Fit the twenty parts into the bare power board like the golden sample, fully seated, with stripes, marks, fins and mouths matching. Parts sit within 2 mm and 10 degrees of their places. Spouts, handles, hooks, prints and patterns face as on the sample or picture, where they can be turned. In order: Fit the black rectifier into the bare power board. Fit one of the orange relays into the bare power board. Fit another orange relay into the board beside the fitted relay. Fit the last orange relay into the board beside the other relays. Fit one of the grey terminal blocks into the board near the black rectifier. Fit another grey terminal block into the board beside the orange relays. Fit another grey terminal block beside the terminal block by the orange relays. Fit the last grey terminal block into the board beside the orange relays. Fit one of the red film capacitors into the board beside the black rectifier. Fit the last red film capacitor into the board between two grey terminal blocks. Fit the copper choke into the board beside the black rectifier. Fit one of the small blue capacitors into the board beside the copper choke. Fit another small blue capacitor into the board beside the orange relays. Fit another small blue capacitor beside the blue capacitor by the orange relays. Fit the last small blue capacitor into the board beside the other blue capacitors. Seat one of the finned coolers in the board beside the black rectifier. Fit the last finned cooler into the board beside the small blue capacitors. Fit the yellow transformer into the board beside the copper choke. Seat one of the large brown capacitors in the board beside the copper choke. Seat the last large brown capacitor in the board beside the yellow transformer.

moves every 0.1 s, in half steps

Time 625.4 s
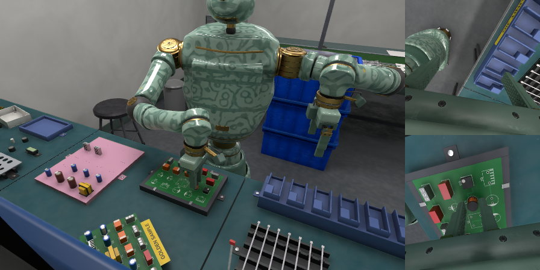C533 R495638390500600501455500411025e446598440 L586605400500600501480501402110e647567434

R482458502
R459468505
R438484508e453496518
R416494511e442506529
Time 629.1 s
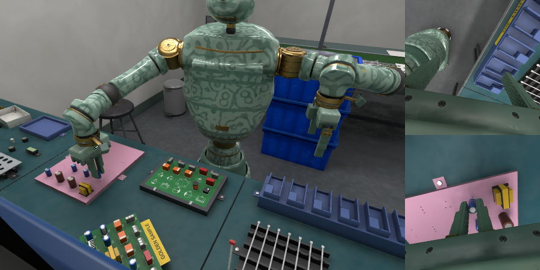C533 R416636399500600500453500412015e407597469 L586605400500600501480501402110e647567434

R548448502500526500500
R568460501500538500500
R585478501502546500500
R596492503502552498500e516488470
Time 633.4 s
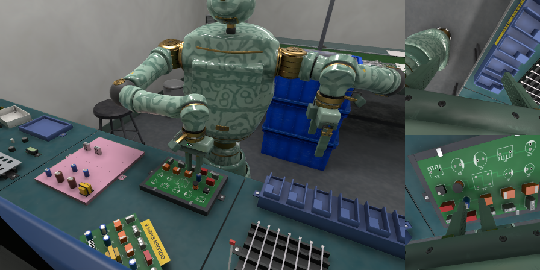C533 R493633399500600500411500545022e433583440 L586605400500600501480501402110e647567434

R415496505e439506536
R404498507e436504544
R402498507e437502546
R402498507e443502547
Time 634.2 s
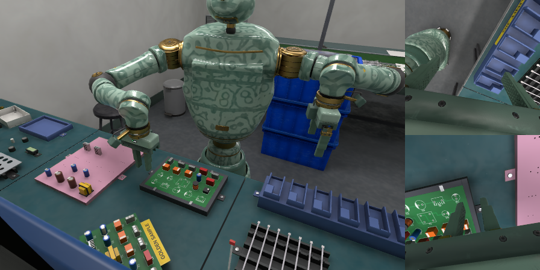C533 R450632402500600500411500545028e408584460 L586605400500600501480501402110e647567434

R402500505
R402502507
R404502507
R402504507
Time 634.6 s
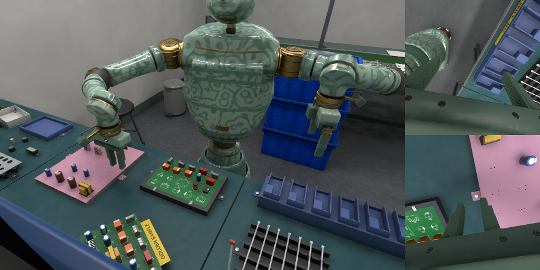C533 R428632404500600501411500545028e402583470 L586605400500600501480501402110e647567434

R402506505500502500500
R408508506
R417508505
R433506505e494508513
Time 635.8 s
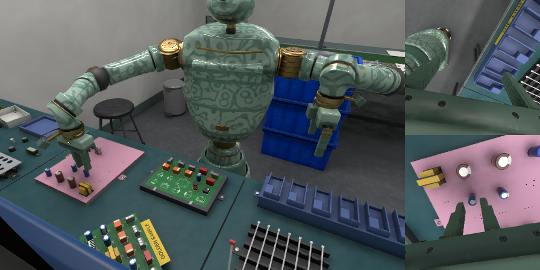C533 R402637406500600501411500545028e398584477 L586605400500600501480501402110e647567434

R500530502
R500526502
R500516500
R502508500
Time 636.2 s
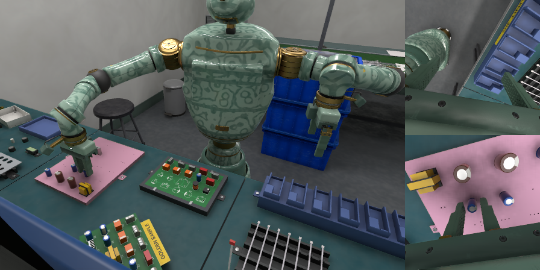C533 R401642406500600500411500545028e398587478 L586605400500600501480501402110e647567434

hold
hold
R500498500500500500482
hold
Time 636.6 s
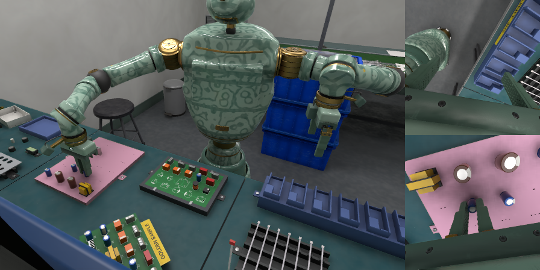C533 R402642406500600500411500545015e399587478 L586605400500600501480501402110e647567434

hold
hold
R500496502
R500486502
R502472500
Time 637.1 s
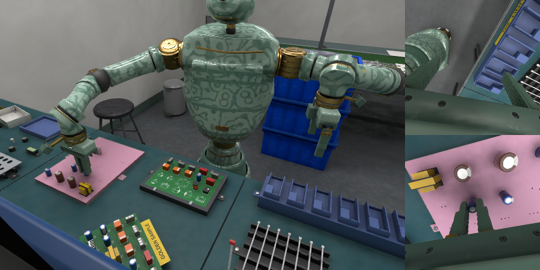C533 R402641406500600500411500545015e398587478 L586605400500600501480501402110e647567434

R512454500
R524444499
R546448500
R569460499
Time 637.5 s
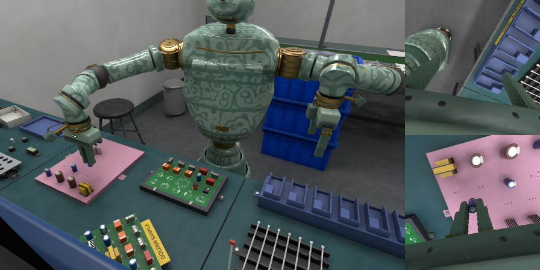C533 R409629405499600500411500545015e398582476 L586605400500600501480501402110e647567434

R583478495
R594492494502500498500
R598498495
R599500497
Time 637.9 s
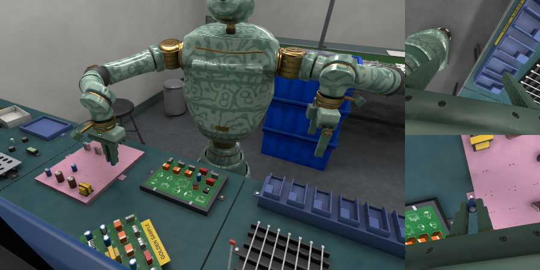C533 R430628404500600501411499545015e401581470 L586605400500600501480501402110e647567434

R599500497
R597502497
R598508495e536510456
R598514495e542516455
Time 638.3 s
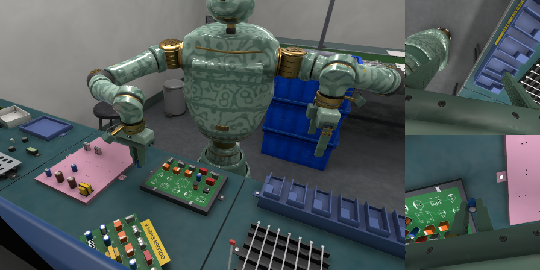C533 R452629402500600501411500545015e408581460 L586605400500600501480501402110e647567434

R595518496
R591520496
R577520496
R557518497
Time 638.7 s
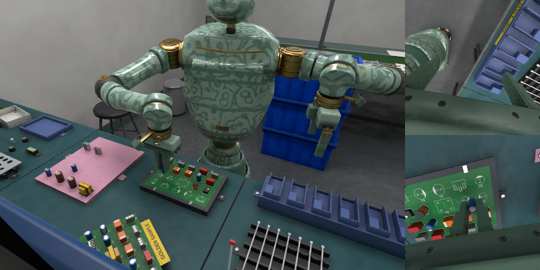C533 R470634401500600501411499545015e418584451 L586605400500600501480501402110e647567434

R532514500
R512508502
R502504500
hold
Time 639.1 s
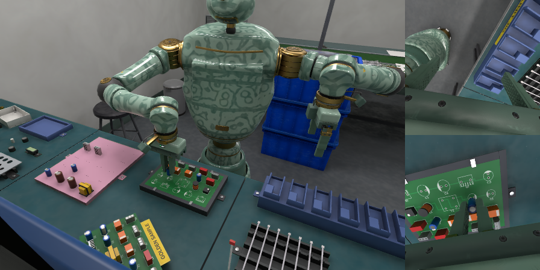C533 R473635401500600501411500545015e420585449 L586605400500600501480501402110e647567434

hold
R500498502
R500500502
R500508502
R500516502
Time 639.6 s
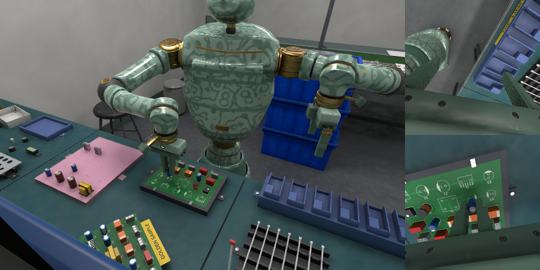C533 R473636401500600501411500545015e420586449 L586605400500600501480501402110e647567434

R500516502
R502512500
R502510500
R500512500
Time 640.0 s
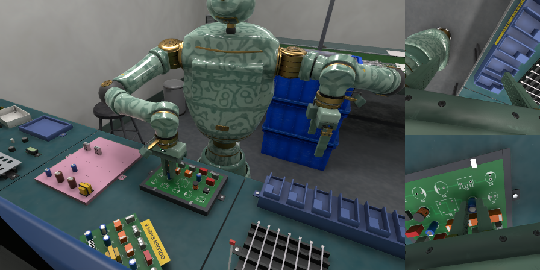C533 R473640401500600501411500545015e421588450 L586605400500600501480501402110e647567434

hold
R500502502
hold
hold
R500502502500500500510
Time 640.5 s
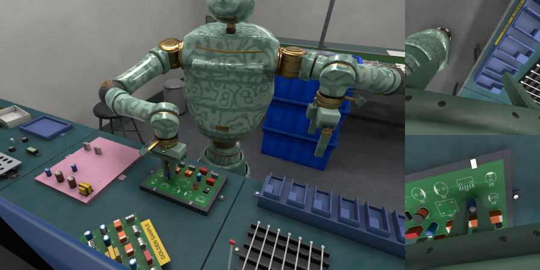C533 R473640401500600500411500545015e421588450 L586605400500600501480501402110e647567434

R500502502500500500507
hold
hold
R500492502
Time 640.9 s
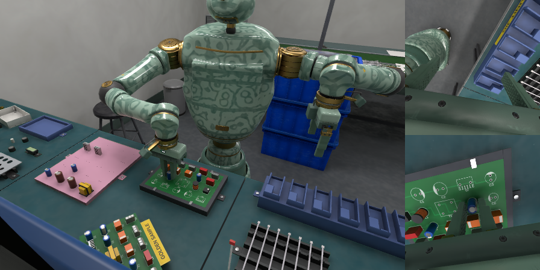C533 R473640401500600500411500545022e421589450 L586605400500600501480501402110e647567434

R500482502
R496470501e496488499
R490462501
R475466503
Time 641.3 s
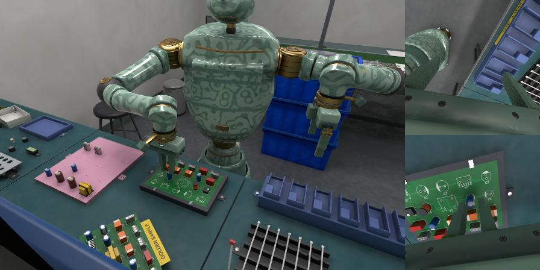C533 R472635401500600500411500545022e420586450 L586605400500600501480501402110e647567434

R455480506
R432492509500500500506
R414496511
R406498512
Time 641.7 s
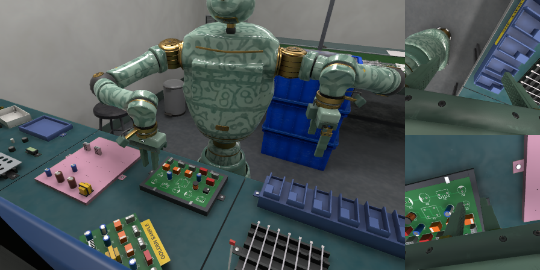C533 R455632403500600500411500545028e411583457 L586605400500600501480501402110e647567434

R403500513e457504553
R403500513e463504550
R404498511e467500548
R404498511
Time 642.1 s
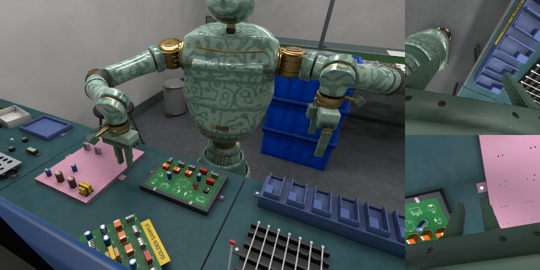C533 R434632406500600500411500545028e403584469 L586605400500600501480501402110e647567434

R403500513
R401502513
R404502511
R404504511
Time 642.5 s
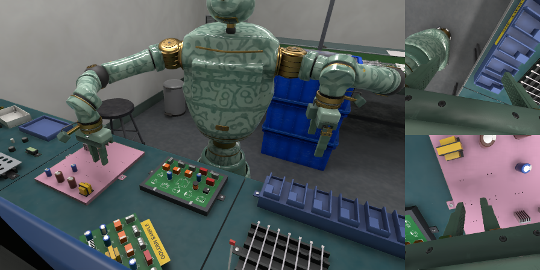C533 R412632409500600500411500545028e397583478 L586605400500600501480501402110e647567434

R404506511
R408508512
R418508511
R434506507500500500500
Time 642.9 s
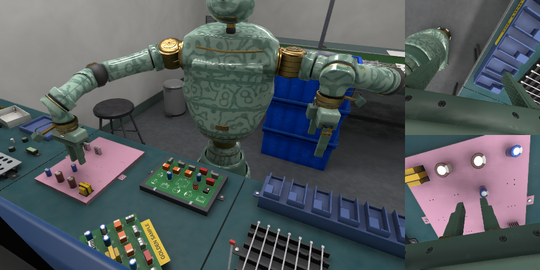C533 R393634412501600500411500545028e395582483 L586605400500600501480501402110e647567434

R457504504
R477502503
hold
hold
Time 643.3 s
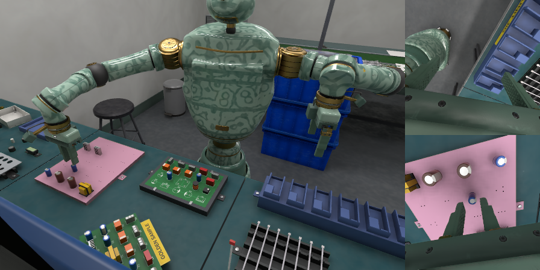C533 R389635412501600500411500545028e395583483 L586605400500600501480501402110e647567434

hold
hold
R500514500
R500526500500500502500
R500530502
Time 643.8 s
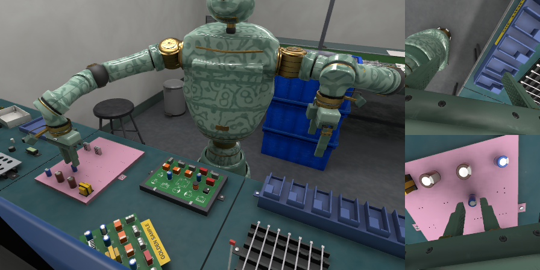C533 R389637412500600500411500545028e396584483 L586605400500600501480501402110e647567434

R500526502
R500518500
R502508500500500500482
hold
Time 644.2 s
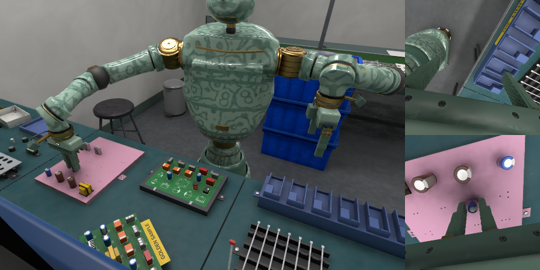C533 R389642412500600500410499545015e396585483 L586605400500600501480501402110e647567434

hold
hold
R500496500
R500486502
R500470502
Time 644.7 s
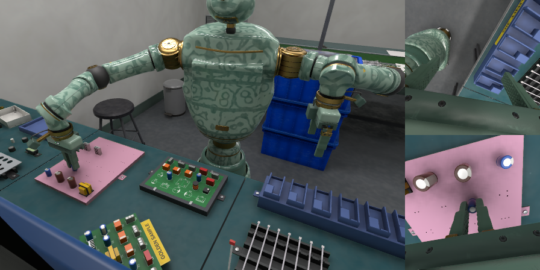C533 R389640412500600501411499545015e396585483 L586605400500600501480501402110e647567434

R506454501500492500500
R516444498500480500500
R533448498500462500500
R547460498500446500500
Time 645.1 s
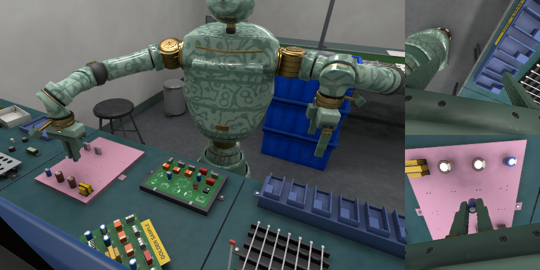C533 R394629412499600500403499525015e395581483 L586605400500600501480501402110e647567434

R555478495500434500500
R561494496500426500500
R565500497500422500500
R565500497500422498500
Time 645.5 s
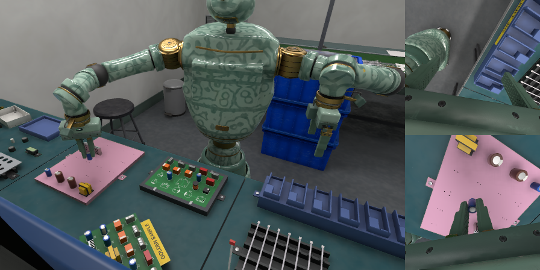C533 R407627410499600500405499468015e396582481 L586605400500600501480501402110e647567434

R565498495500424498500
R565500495500424500500
R565500497500424500500
R565500497500424500500e518522474
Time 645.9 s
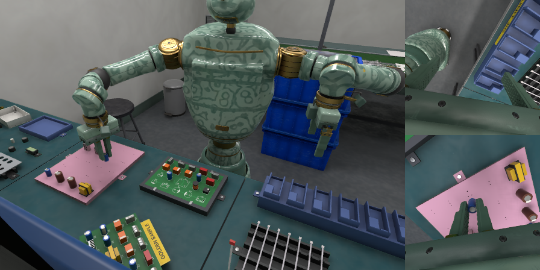C533 R422627409500600500439500421015e399585477 L586605400500600501480501402110e647567434

R565500497500424500500e522524469
R565500497500424500500
R565498497500424500500
R563498494500424500500
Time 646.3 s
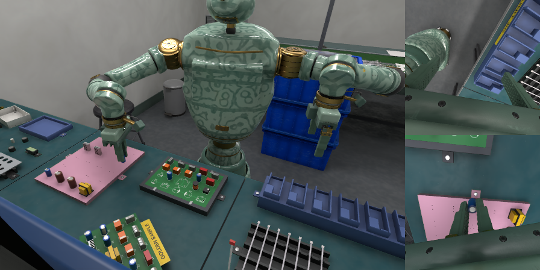C533 R436628408500600500493500400015e403590470 L586605400500600501480501402110e647567434

R563500494500424500500
R563502496500424500500e532524468
R565508497500424500500e536530469
R565514497500424500500e534522470
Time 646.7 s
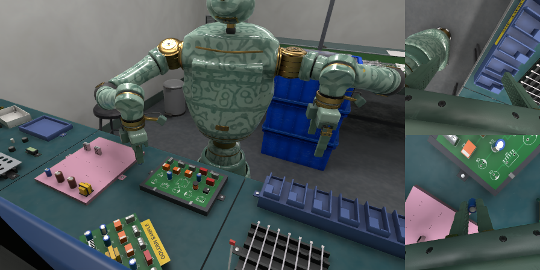C533 R450629407500600501550501413015e410595463 L586605400500600501480501402110e647567434

R563518496500424500500e534518472
R561518496500428500500e534516474
R551520497500440500500e527514479
R536518499498454500500
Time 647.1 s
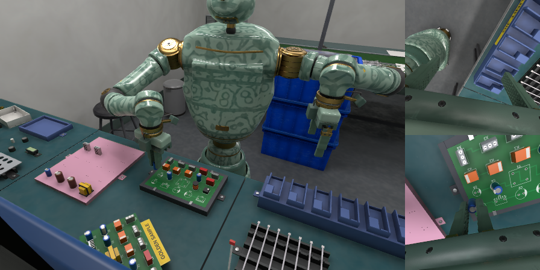C533 R462634405499600501585501448015e417598457 L586605400500600501480501402110e647567434

R520514499498474500500
R508510499500490500500
R504504501
hold
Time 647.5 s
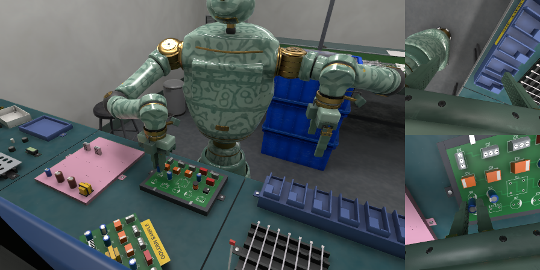C533 R464635405499600501589501455015e419601457 L586605400500600501480501402110e647567434

hold
hold
R500508502500498500500
R500518502
R500516502
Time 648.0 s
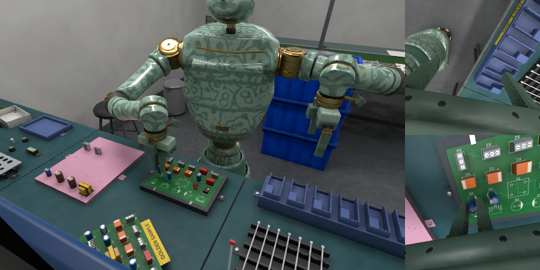C533 R464637405500600501590501456015e420602457 L586605400500600501480501402110e647567434

R500512502
R500510502
R500512502
hold
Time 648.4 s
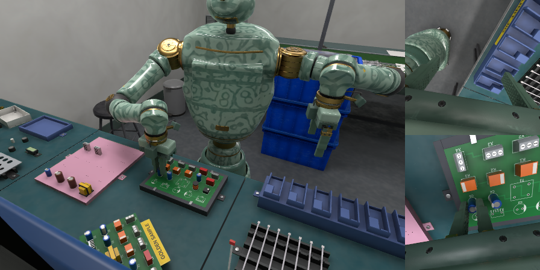C533 R464640406499600501590501456015e420604458 L586605400500600501480501402110e647567434

hold
hold
R500504500500498500510
R500504500500498500507
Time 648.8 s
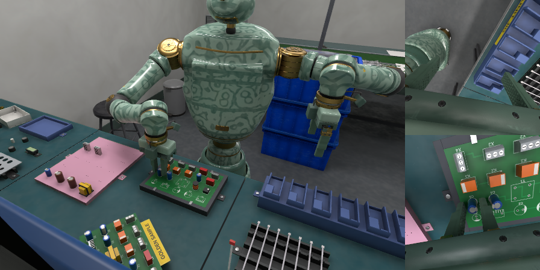C533 R464641406500600501590501456025e420604458 L586605400500600501480501402110e647567434

hold
hold
R500490502
R500480502
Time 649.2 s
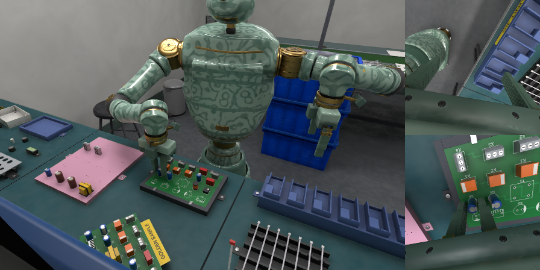C533 R464639406499600501590501456022e420604458 L586605400500600501480501402110e647567434

R500470502
R498464502
R490466501500506500500
R474480501500514498500
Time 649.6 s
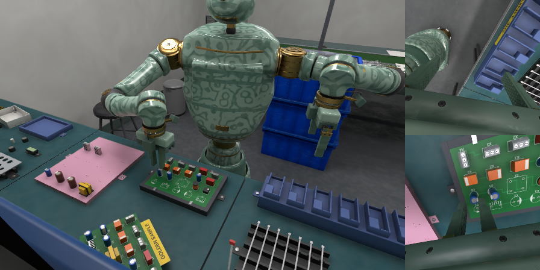C533 R463633406499600500589501455022e418598457 L586605400500600501480501402110e647567434

R450492499500524498506
R427498500500534500500e468496532
R411498500500544500500e464494540
R401498501500548500500e462490541
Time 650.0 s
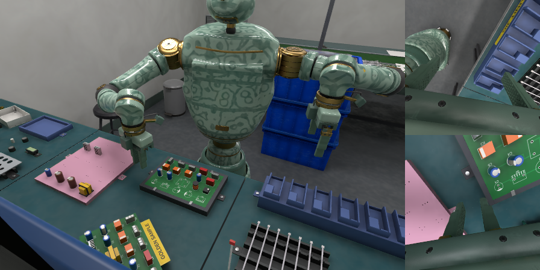C533 R449632405500600500575500434028e411597463 L586605400500600501480501402110e647567434

R397498500500548500500
R397500498500548500500
R397498498500550502500
R397498500500550502500
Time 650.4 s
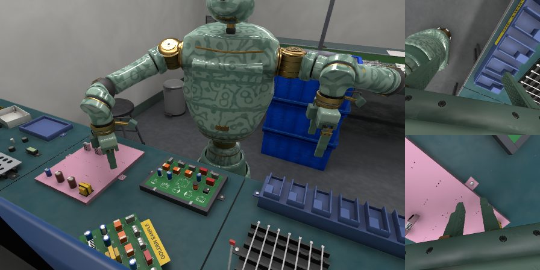C533 R423632405500600500541500409028e404593472 L586605400500600501480501402110e647567434

R397498500500548502500
R397500500500548500500
R397500500500550500500
R399502501500550502500
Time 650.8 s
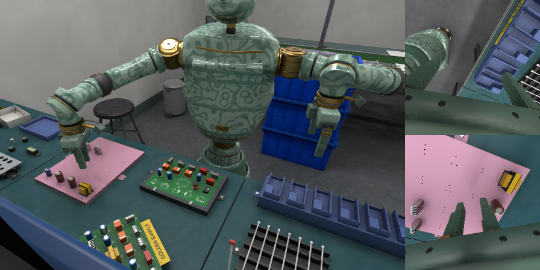C533 R400632406501600501504501400028e400590476 L586605400500600501480501402110e647567434

R399504499500548502500e500498498
R399506499500548502500
R403508499500546502500
R413506499500542502500
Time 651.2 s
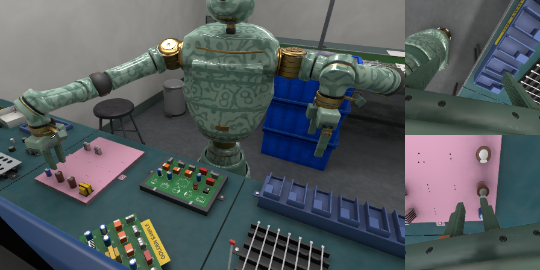C533 R378634406500600501469501405028e401589474 L586605400500600501480501402110e647567434

R432506499500534502500
R456504498500522502500
R478502499500512502500
R492500499
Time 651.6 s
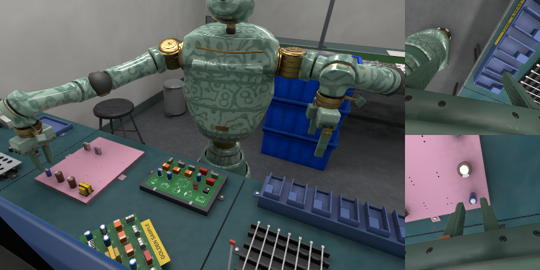C533 R370635406500600501455501411028e403586469 L586605400500600501480501402110e647567434

hold
hold
hold
hold
R502512500
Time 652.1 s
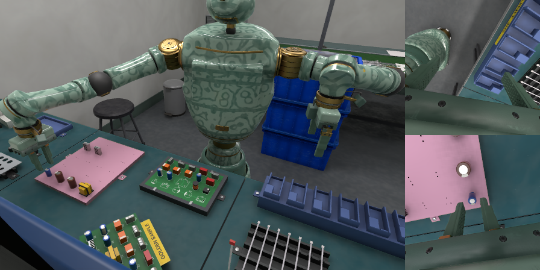C533 R369635406500600501455501411028e403586469 L586605400500600501480501402110e647567434

R502526500498498500500
R500530502
R500526502
R502518500
